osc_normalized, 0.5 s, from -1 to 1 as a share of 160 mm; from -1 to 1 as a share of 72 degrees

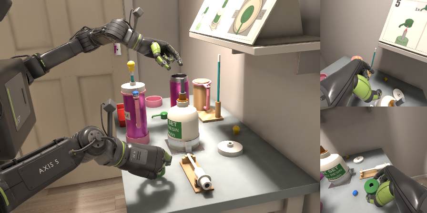R 471 -236 59, 29 66 -69, 91 -42 -2, 26, tips 15 19 125, 15 75 125, 7 45 62, -10 43 56, -22 42 50. L 600 41 259, 47 -57 -68, -78 -63 -1, 34, tips 14 -13 124, 15 -81 126, 7 -44 74, -10 -40 66, -22 -39 59. Base. Camera 377 -855 446, 17 92 -34, 98 -20 -5

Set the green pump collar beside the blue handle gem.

[-0.001, -0.001, -0.086, 0.000, 0.000, 0.000, 0.76, 0.000, 0.000, 0.000, 0.000, 0.000, 0.000, 0.000, 0.000, 0.000, 0.000, 0.000, 0.000, 0.000, 0.000, 0.000, 0.002, 0.001, -0.002, 0.000, 0.000, 0.000, 0.29, 0.000, 0.000, 0.000, 0.000, 0.000, 0.000, 0.000, 0.000, 0.000, 0.000, 0.000, 0.000, 0.000, 0.000, 0.000, 0.000, 0.000, 0.000]
